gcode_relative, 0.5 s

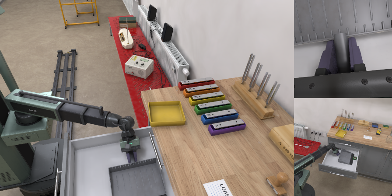R 582 -401 44, 1 -59 -81, -100 -1 0, 22. Base. Camera 510 -1014 963, 18 74 -65, 97 -23 0

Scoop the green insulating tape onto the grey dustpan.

G91 G1 X2.6 Y-30.8 Z0.6 A0.0 B0.0 C0.0 S0.0
